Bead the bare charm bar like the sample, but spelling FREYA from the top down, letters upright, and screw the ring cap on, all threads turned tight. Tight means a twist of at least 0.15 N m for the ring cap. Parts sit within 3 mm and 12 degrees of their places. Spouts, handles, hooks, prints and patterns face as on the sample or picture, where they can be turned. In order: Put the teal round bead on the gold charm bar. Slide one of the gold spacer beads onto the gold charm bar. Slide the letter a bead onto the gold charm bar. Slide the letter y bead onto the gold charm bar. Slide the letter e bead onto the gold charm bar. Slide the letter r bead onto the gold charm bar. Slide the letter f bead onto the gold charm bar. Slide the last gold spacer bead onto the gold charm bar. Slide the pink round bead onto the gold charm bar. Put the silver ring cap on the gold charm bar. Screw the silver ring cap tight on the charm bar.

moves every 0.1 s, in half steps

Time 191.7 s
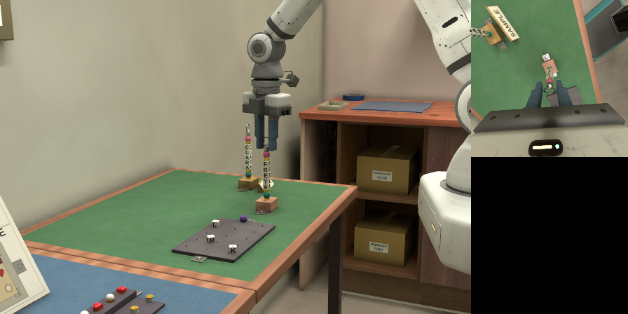C512 R517567583500600500579500439026e575447545

R500500500500392498500
R500500500500392500500
R500500500500390500500
R502500500502390500500
R500500500502390500500
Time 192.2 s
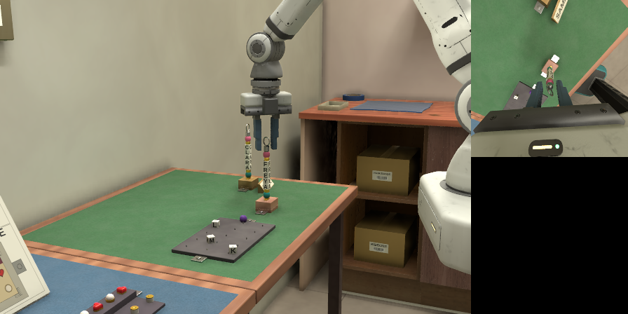C512 R517567583500600500595500532026e575447545

R500500500500398500500
R500500500500434500500
hold
R500498498500496500500
R500498500500500500474
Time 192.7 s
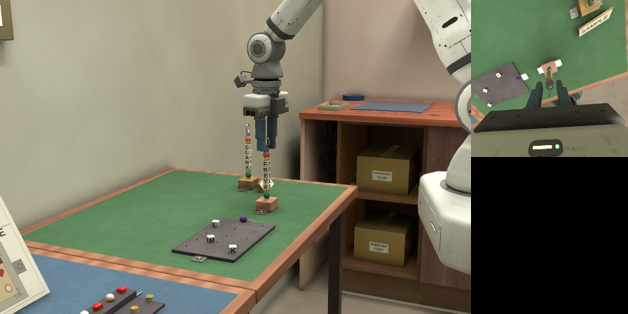C512 R517567583500600500568500573026e575447545

hold
hold
hold
hold
hold
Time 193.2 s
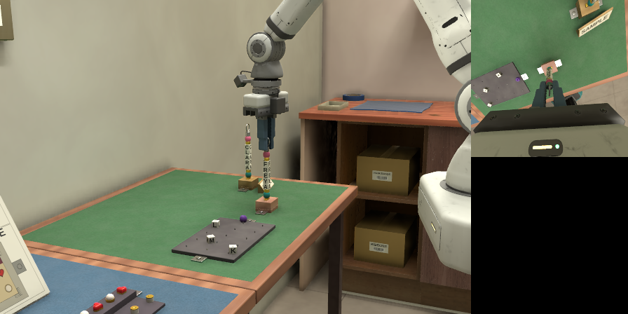C512 R517567583500600500568500573012e575447545

R500500500500508500500
R500500500500544500500
R500500500500584500500
R500500500500606502500
R500500500500610502500
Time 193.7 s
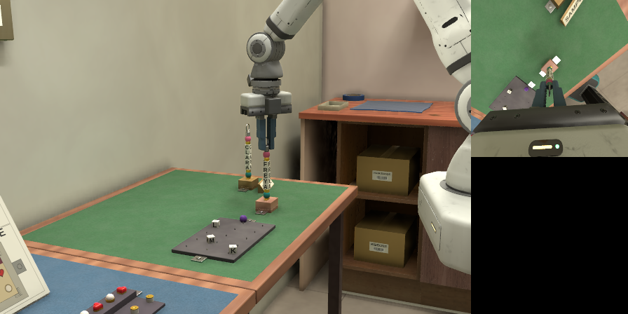C512 R517567583500600500595500531012e575447545

R500500500498610502500
R498500500498608502500
R498500500500610502500
R498500500500610502500
R498500500500610502500
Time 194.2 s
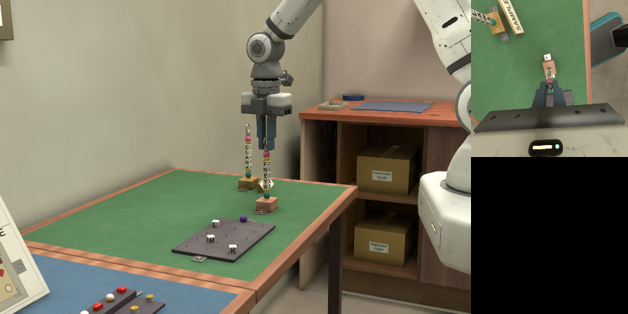C512 R517567583501600500578499438012e575447545

R498500500500610502500
R498500500500610502500
R498500500499610504500
R498500500499610504500
R500500500500610502500
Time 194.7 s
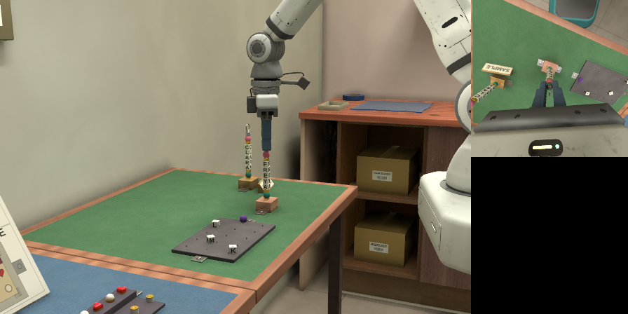C512 R517567582501600500490500400012e575447545

R500500500500610502500
R500500502500610502500
R498500502500610502500
R498500502500610500500
R498500500502608500500
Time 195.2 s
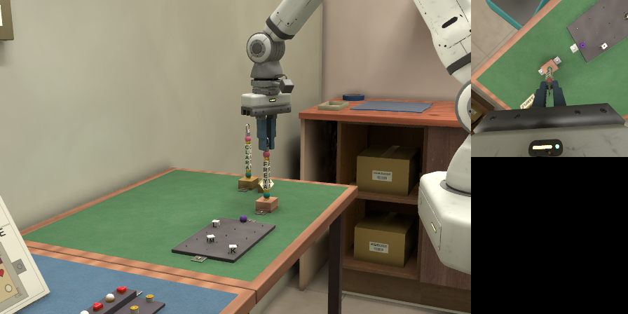C512 R517567583501600499411500454012e575447545

R500500500502608502500
R500500500502610502500
R500500502500610502500
R498500502500610502500
R500500500502610502500
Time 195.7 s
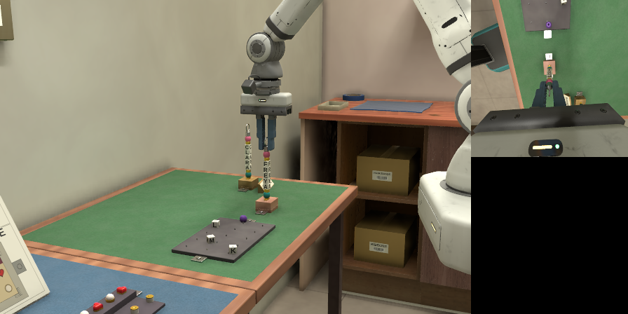C512 R517567583501600499413501549012e575447545

R500500500502610502500
R500500500500610502500
R498500502500610502500
R498500502500610500500
R498500500502610500500
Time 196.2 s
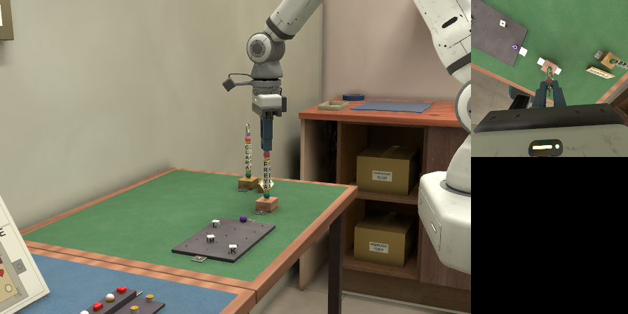C512 R517567583501600499494501600012e575447545

R500500500502602502500
R500500500502566502500
hold
hold
hold
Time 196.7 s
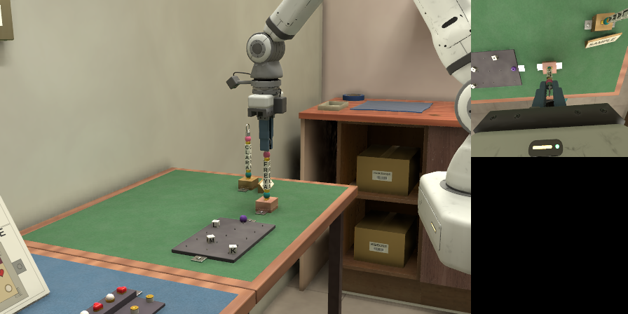C512 R517567582501600500541500591012e575447545

R500500502500500502515
hold
hold
hold
hold
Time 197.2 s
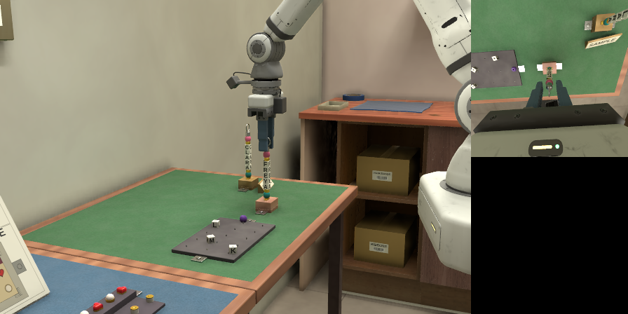C512 R517568583500600499541500591027e575447545

hold
R500500500500492500500
R500500500502456500500
R500500500502416500500
R500500498500396500500
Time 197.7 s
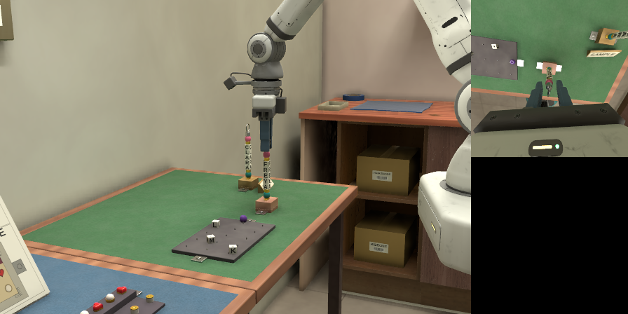C512 R517568583500600500512500599027e575447545

R500500500500390498500
R500500500500390498500
R500500500500390500500
R500500500500390500500
R502498500500390500500
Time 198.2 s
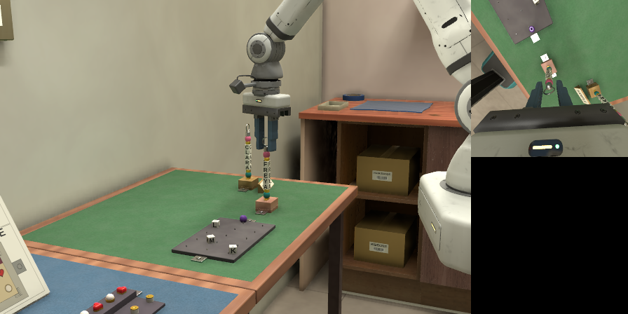C512 R517568583500600500423500564027e575447545

R500498500500390500500
R500500500500390500500
R500500500502390500500
R500500500502390500500
R500498500500390500500
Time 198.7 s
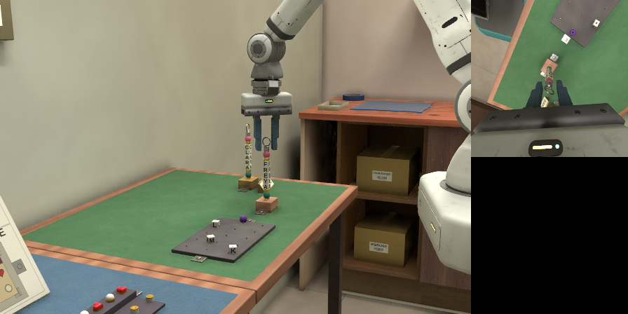C512 R517568583500600500404500471027e575447545

R500500500500390498500
R500500500500390498500
R500500500500390500500
R500500500500390500500
R502500500502390500500
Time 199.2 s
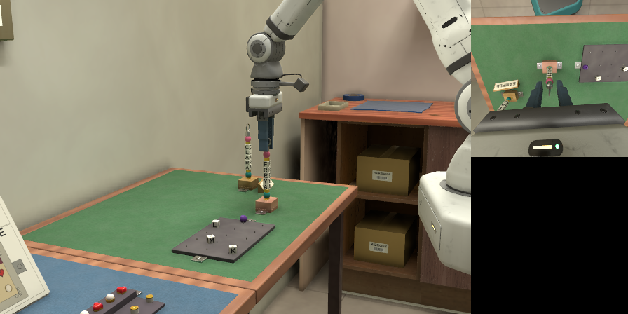C512 R517568583500600500473500404027e575447545

R500500500502390500500
R500498500500390500500
R500498500500390500500
R500500500500392500500
R500500500502392500500
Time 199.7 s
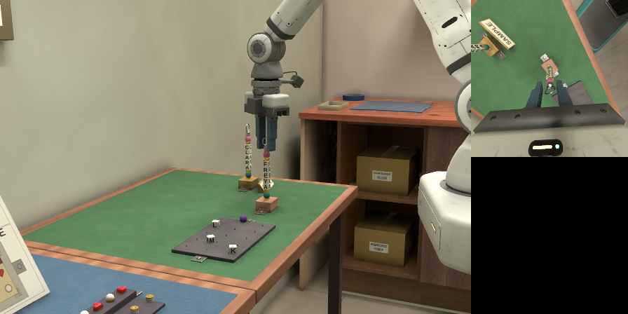C512 R517567583500600499566500424027e575447545

R500500500502390500500
R502500500502390498500
R500498500500390498500
R500498500500390500500
R500500500500390500500
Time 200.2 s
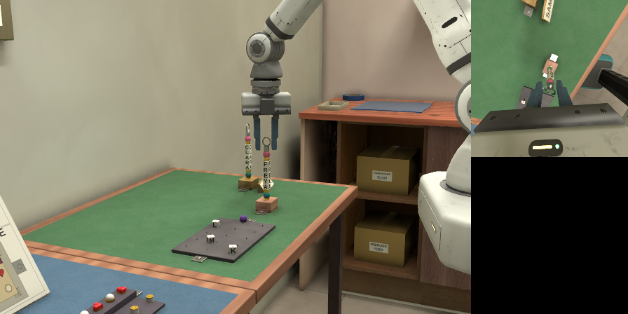C512 R517567583500600500599500514027e575447545

R502500498500390500500
R500500500500398500500
R500500500500434500500
hold
R500500500500496500500
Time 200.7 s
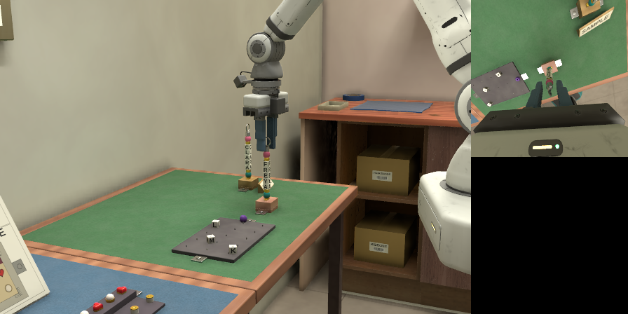C512 R517568583500600500567500574027e575447545

R500500500500500500473
hold
hold
hold
hold
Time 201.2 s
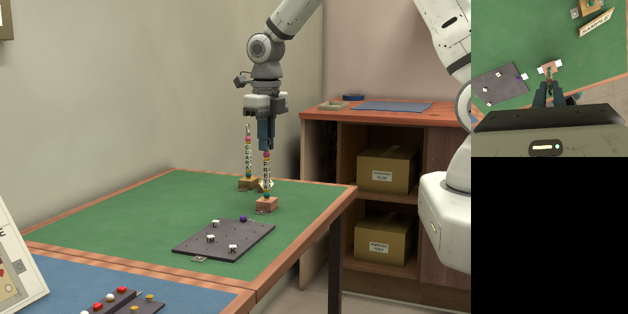C512 R517568583500600500567500574012e575447545

hold
R500498500500508500500
R500498500500544500500
R500500500500584500500
R500500500500604500500
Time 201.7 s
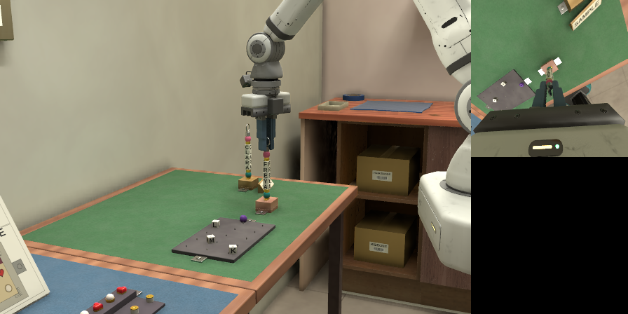C512 R517568583500600500587500550012e575447545

R500500500500608502500
R500500500500610502500
R500500500500610502500
R498500500500610502500
R498500500500610502500
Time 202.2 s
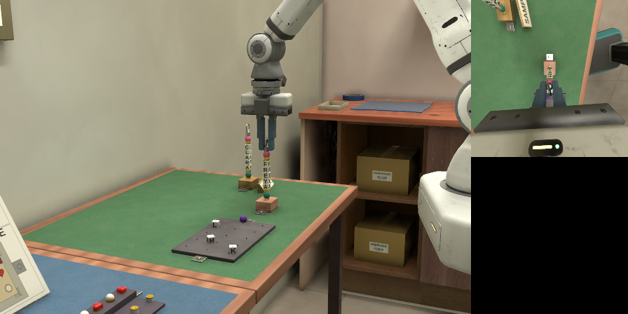C512 R517568583500600500589500455012e575447545

R498500500500610502500
R498500500500610502500
R498500500500610502500
R498500500500610502500
R498500500500610502500
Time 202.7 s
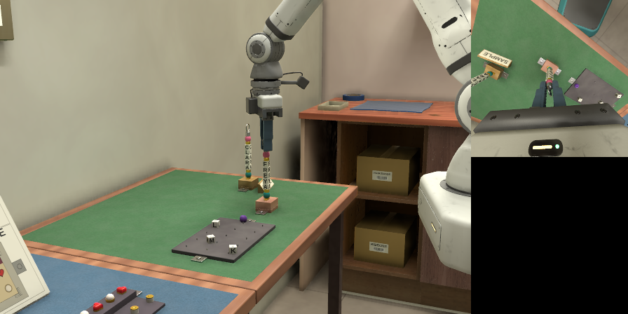C512 R517568583501600500511500401012e575447545

R498500500500610502500
R500500502499610504500
R500500502501610504500
R500500500502610502500
R498500500500610500500
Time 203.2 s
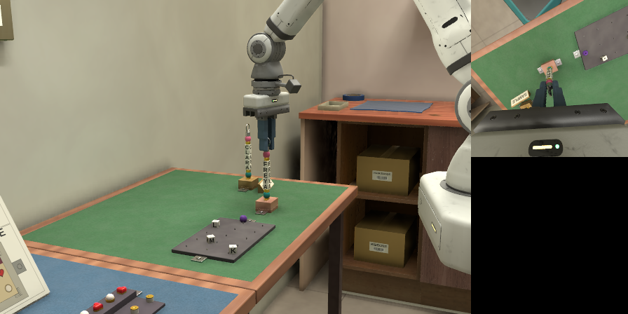C512 R517568582500600500423500437012e575447545

R498500502500610502500
R500500502500610502500
R500500500502610502500
R498500500502608502500
R498500500500608502500
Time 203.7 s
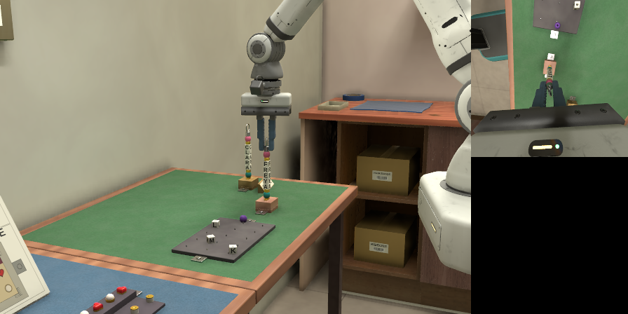C512 R517568582501600500405501530012e575447545

R500500502500610502500
R500500502500610502500
R500500500500610502500
R498500500502610500500
R498500500502610500500
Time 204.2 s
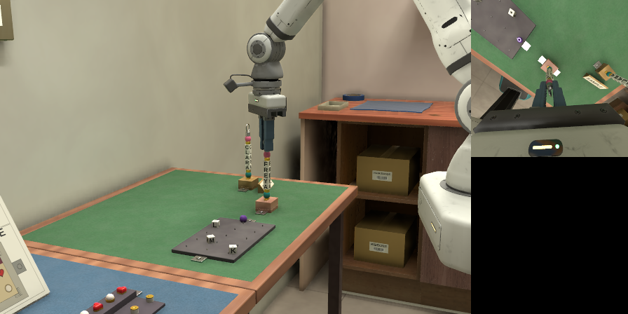C512 R517568582501600500473501596012e575447545

R500500502500610502500
R500500502500602502500
R500500500502566502500
R498500500502526500500
hold
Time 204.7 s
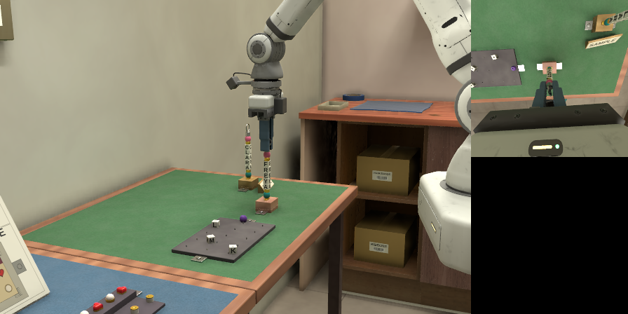C512 R517568582501600500541500591012e575447545

hold
hold
R500500500502500502515
hold
hold
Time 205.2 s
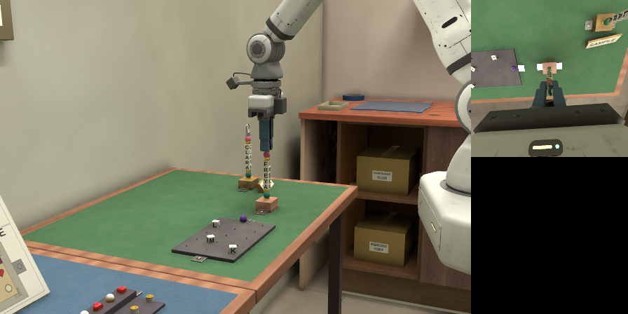C512 R517568582500600500541500591015e575447545

hold
hold
hold
R500500500500490500500
R500500500500452500500
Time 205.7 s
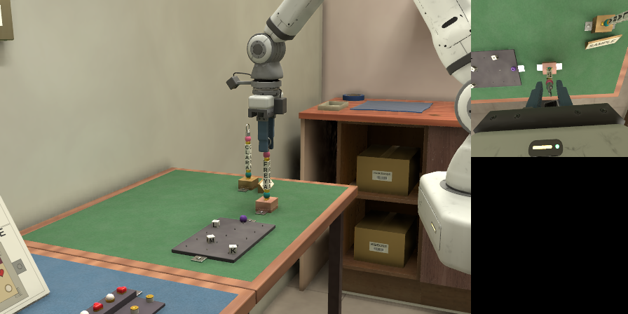C512 R517568583500600500538500592027e575447545

R500500500500412500500
R500498500500394500500
R500498500500390500500
R500500500500390500500
R502500500502390500500
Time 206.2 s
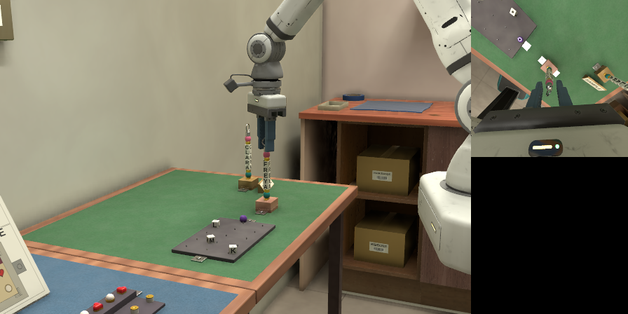C512 R517568582500600500452500588027e575447545

R502500500502390500500
R500498500500390498500
R500500500500390498500
R500500500500390500500
R500500500500390500500
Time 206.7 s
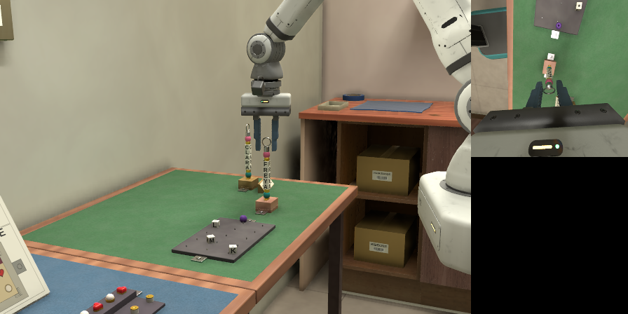C512 R517568583500600500400500507027e575447545

R500498500500390500500
R500500500502390500500
R500500500502392500500
R500500500500392500500
R500500500500390498500
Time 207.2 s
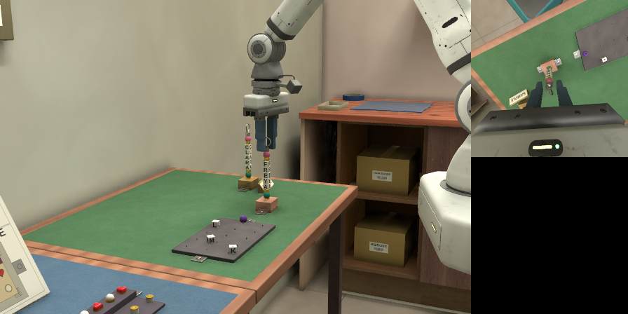C512 R517568583500600500439500421027e575447545

R500500500502390498500
R500498500502390500500
R500498500500390500500
R502500500500390500500
R500500500500390500500
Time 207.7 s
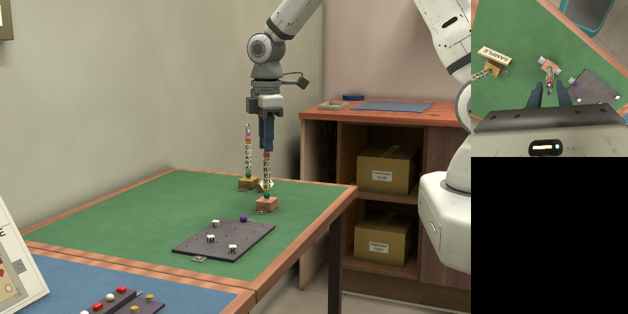C512 R517568583500600500534500406027e575447545

R500500500500390500500
R500500500502390500500
R500500500502390500500
R500498500502390498500
R500498500500392498500
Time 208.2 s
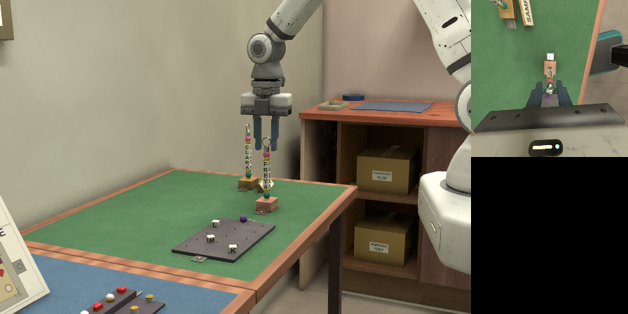C512 R517568583500600500597500477027e575447545

R500500500500392500500
R502500500500390500500
R502500500500390500500
R500500500500400500500
R500500500500438500500
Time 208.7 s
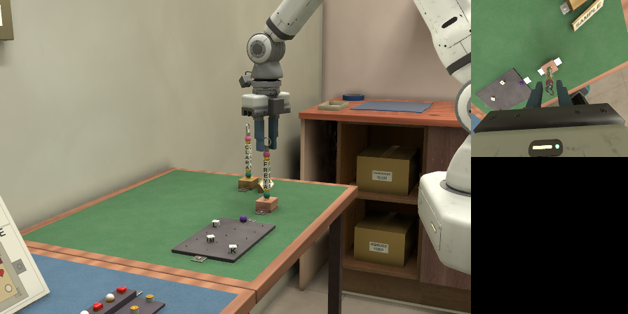C512 R517568583500600500574500567027e575447545

hold
hold
R500500500500500500473
hold
hold
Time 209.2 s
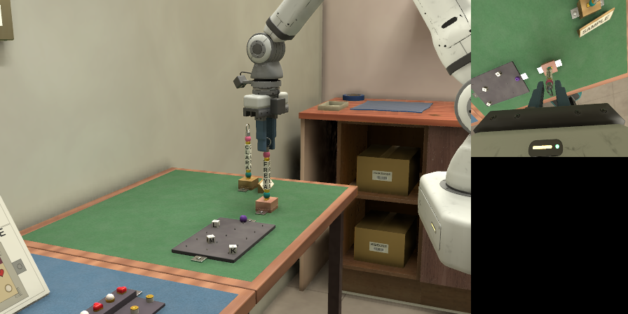C512 R517568583500600500567500574017e575447545

hold
hold
hold
R500498500500510500500
R500498500500550500500
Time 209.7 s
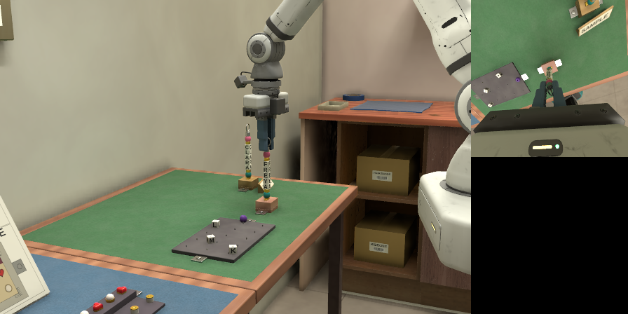C512 R517568583500600500572500570012e575447545

R500500500500590500500
R500500500500610502500
R500500500500614502500
R500500500500614500500
R498500500500614500500
